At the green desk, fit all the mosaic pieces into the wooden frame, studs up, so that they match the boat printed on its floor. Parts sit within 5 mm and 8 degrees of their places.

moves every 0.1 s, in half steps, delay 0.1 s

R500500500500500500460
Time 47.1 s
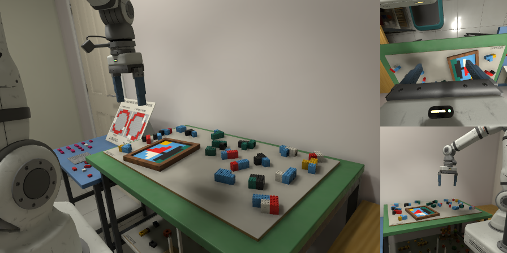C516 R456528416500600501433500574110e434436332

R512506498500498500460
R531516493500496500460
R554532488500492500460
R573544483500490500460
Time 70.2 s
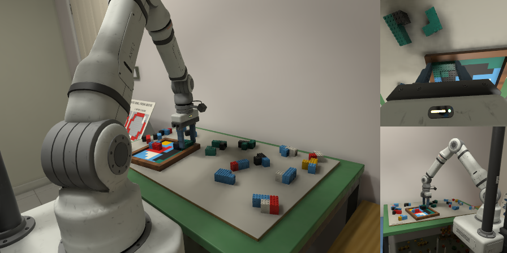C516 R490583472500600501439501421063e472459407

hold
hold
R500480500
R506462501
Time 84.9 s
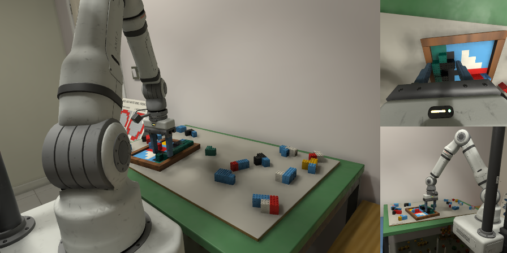C516 R468582452500600501421500561062e461450395

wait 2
R500480500
R504464499
R524460491500506500500
R546472481500512500469
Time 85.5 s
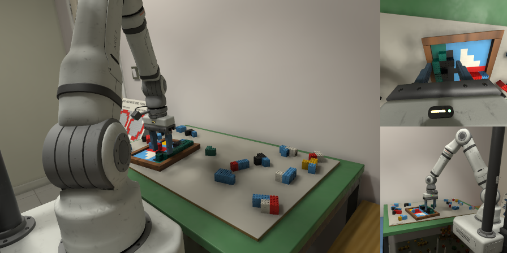C516 R468579452500600501421500561062e461448392

R574482471500520500500
R595488465500526500500
R607492458500530500500
R612498457500530500500
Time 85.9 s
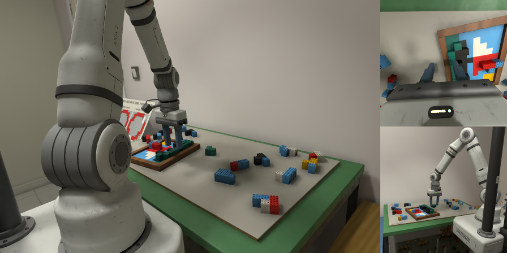C516 R482574447500600501429499571042e466446386

R612500457500530500500
R612500457499530498500
R613500456499530498500
R612502457499530498500
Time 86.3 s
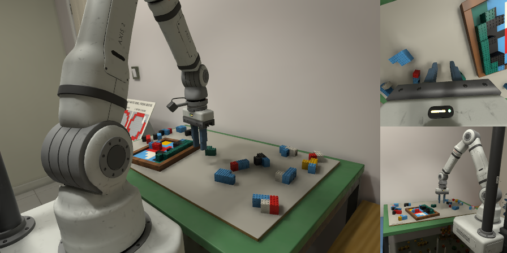C516 R505574438500600501446499584031e475446382

R606508459499528498500
R597512464499526498500
R574518471499520498500
R551522480500514500500
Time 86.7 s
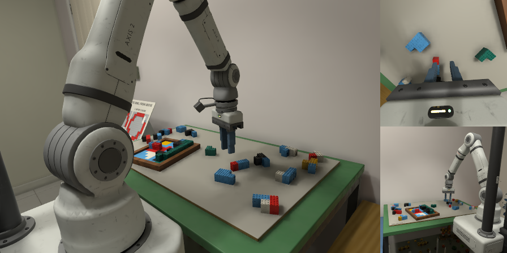C516 R526575429500600501464499593031e485448381

R525516490
hold
R500500500
hold
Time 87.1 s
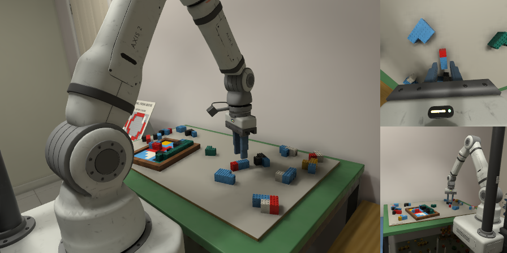C516 R533578426500600501470499595031e490450381

hold
hold
R500514500
R500528500
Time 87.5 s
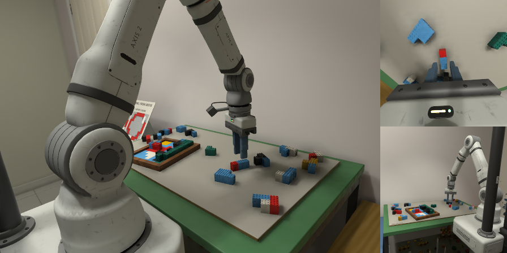C516 R533578427500600501470499595031e490450381

R500534500
R500528500
R500516500
R500508500
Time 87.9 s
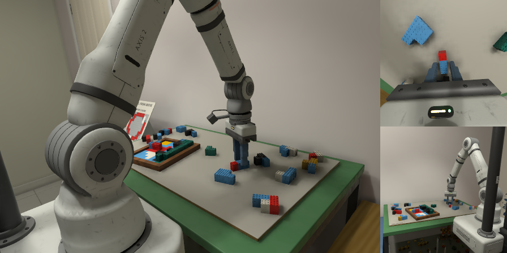C516 R533585427500600501470499595031e493453384

hold
hold
R499500498500500500480
hold
R500500500
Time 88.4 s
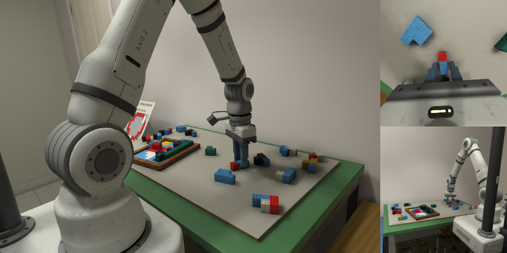C516 R533585427500600501470499595031e493453385

hold
hold
hold
R500494500
R500474500
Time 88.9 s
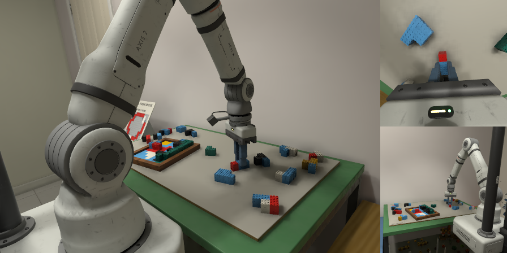C516 R533585427500600501470499595018e494453385

R497452502500498500500
R483442514500494500500
R464446529500490500500
R443458548499486498500
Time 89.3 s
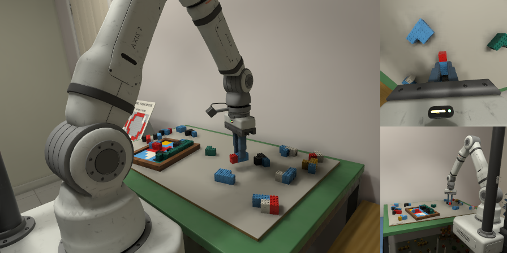C516 R532577428500600501468499595018e489450382

R429472562500482500500
R421486571500480500500
R419496572500478503500
R417500572501478502500
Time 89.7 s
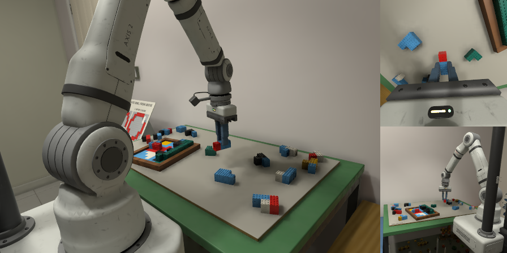C516 R519571439501600501457500590018e481448383

R417500572501478502500
R417498572500478500500
R417500572500478500500
R417500572501478502500
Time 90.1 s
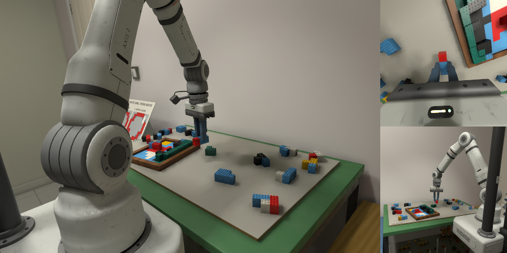C516 R504571452501600500445500584018e474450391

R417500572501478502500
R417500572501478502500
R418502573500478500500
R423506567500478500500
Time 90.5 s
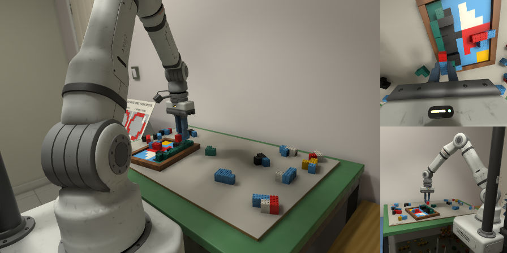C516 R487571467500600500433500574018e468453399

R431510561501480502500
R446516548501486502500
R462520533501492502500
R481514515500496500500
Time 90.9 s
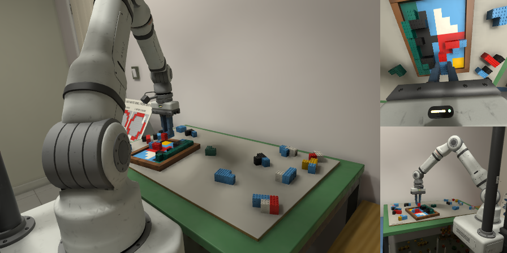C516 R470573482500600500422500563018e462458407

hold
hold
hold
hold
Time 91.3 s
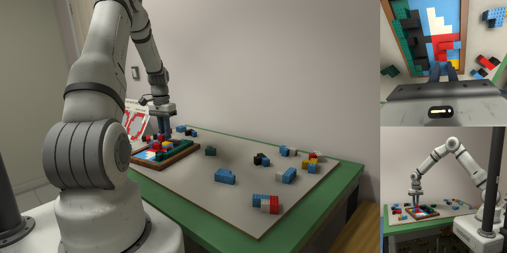C516 R468575483500600500421500561018e461460409

R500500500
R500502500
R500508500
R500510500
R500512500
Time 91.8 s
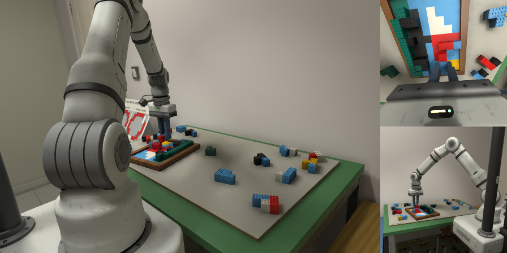C516 R468575484500600500421500561018e461460410

R500510500
R500512500
R500512500
R500512500
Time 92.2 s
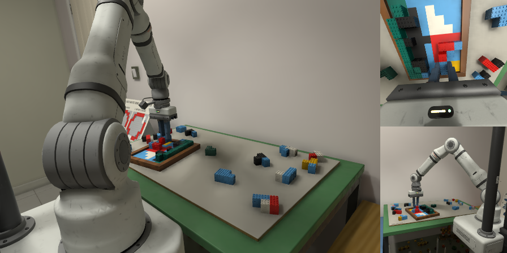C516 R468578484500600500421500561018e461461411

R500510500
R500512500
R500512500
R500512500
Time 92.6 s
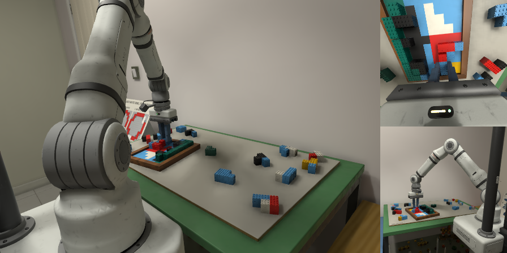C516 R468581484500600500421500561018e461462412

R498508501500500500510
R497504500500500500505
hold
hold
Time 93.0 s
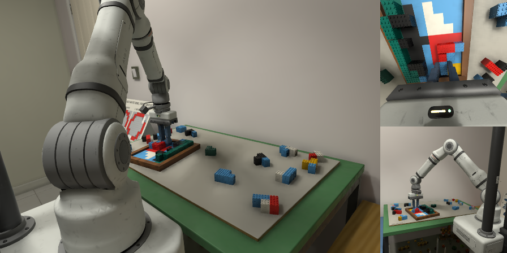C516 R467582484500600500421500561025e461463413

hold
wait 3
R502480499
R500462503500502500500
R493458523502514499500
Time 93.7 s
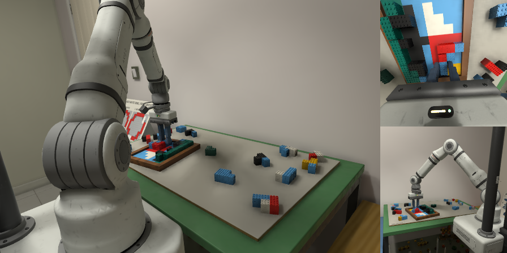C516 R468581484500600500421500561023e461463413

R483470549500530500527
R472484581500550500500
R466492602500562500500
R465502607500566500500
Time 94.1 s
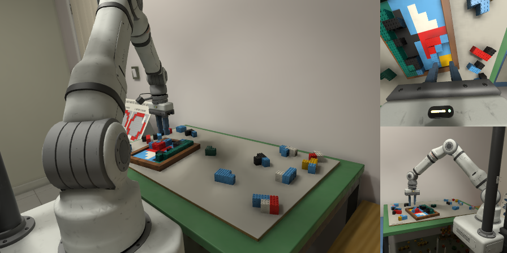C516 R465574493500600501435500576032e459465415

R467510600501562502500
R474518577501550502500
R483522552503534500500
R490516526502518499500
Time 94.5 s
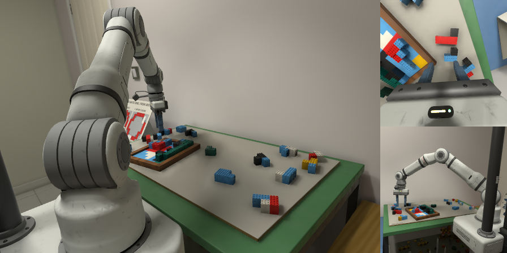C516 R459575511500600500468500595050e457480427

hold
hold
hold
hold
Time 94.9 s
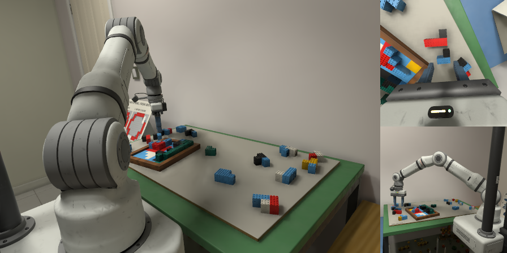C516 R457578516500600501479499598050e456483430

hold
R501514502
R501528502
R501536502
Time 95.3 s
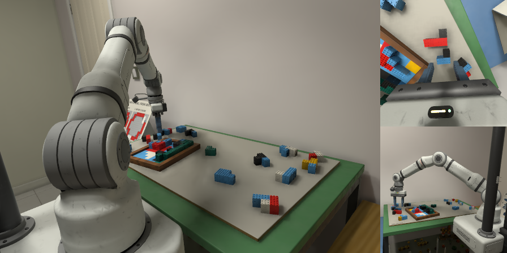C516 R457580516500600501479499598050e456484430

R500528500
R500516500
R500508500500500500480
hold
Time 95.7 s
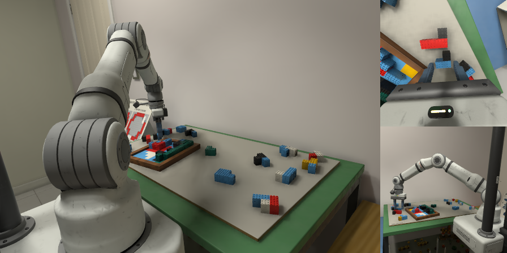C516 R457585516500600501479499598050e456486432

hold
hold
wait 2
R499496498
R500476500500500500490
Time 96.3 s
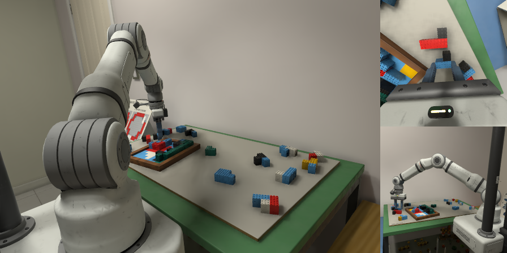C516 R457585516500600501479499598037e456487432

R500452497500496500500
R500440484500484500500
R499444467500466500500
R502458448498446501500
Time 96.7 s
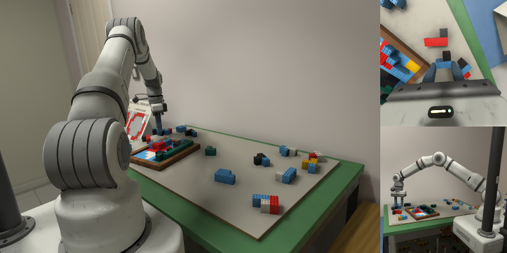C516 R457577515500600501475499597037e456482429

R502472435498430501500
R503486426498420501500
R500494423500416500500
R502498422500416500500
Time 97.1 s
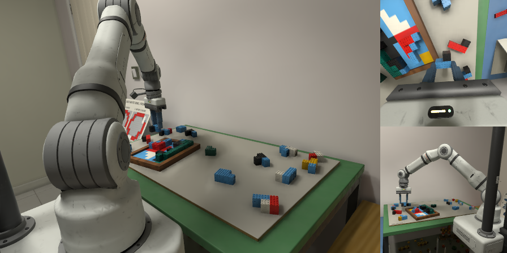C516 R457571505500600501440499580037e456470420

R502498422499416498500
R502498422499416498500
R500500423498416501500
R500500423498416501500
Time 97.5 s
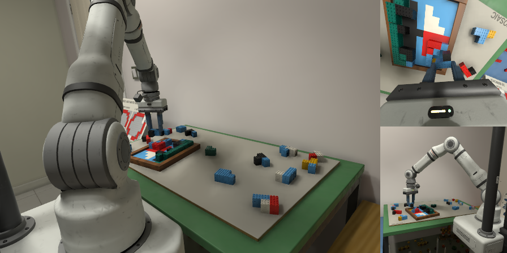C516 R458571487500600501403500526037e456460410

R501498425500416500500
R501498425500416500500
R501500425500418500500
R501506428500422500500
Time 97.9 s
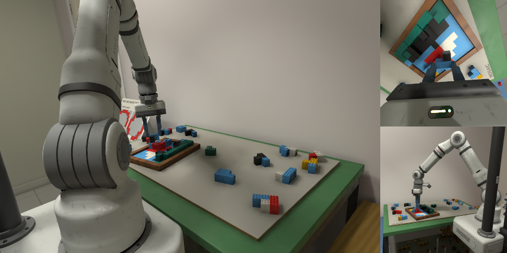C516 R458571472500600501406500467037e456453400

R500510433499428498500
R500516449499444498500
R501518466500462500500
R502514483500482500500
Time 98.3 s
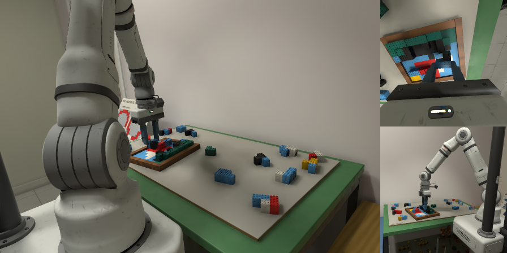C516 R458573458500600501432501426037e456448393

hold
hold
R498498501500500500500
R498500501
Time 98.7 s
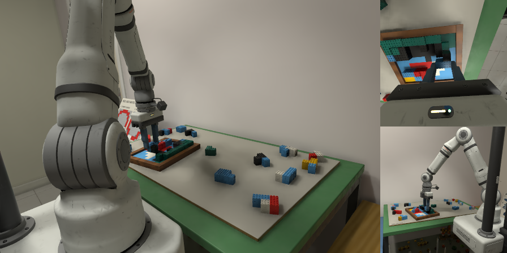C516 R458575456500600501439501421037e456448392

R498504501
R500508500
R500510500
R500512500
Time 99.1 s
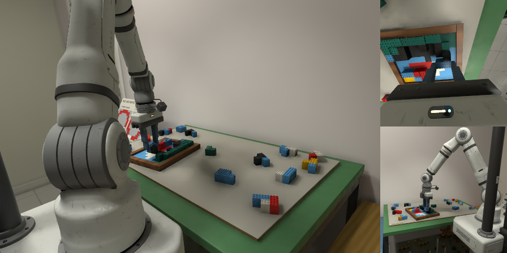C516 R458576456500600501439501421037e456449393

R500512500
R500512500
R500512500
R500512500
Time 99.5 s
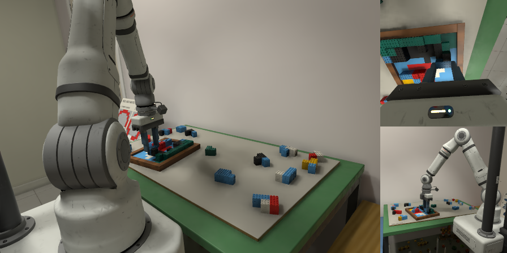C516 R458579456500600501439501421037e456449395

R500512500
R502510499
R502510499
R500512500500500500510
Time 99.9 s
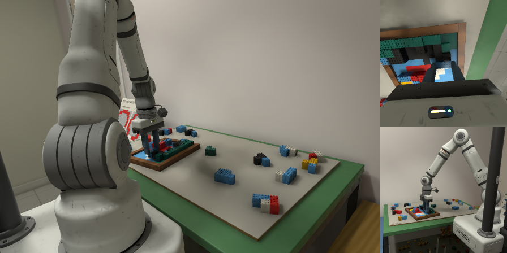C516 R458581456500600501439501421037e456451397

R500508500500500500505
hold
hold
R500500500
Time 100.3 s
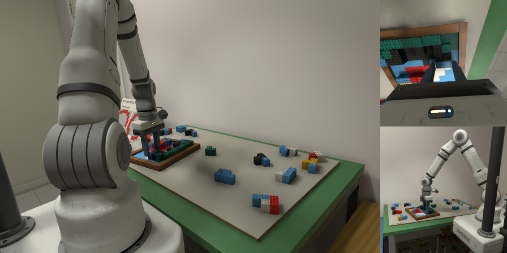C516 R458582456500600501439501421042e456451398

hold
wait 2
R500480500
R497462502
R484458512
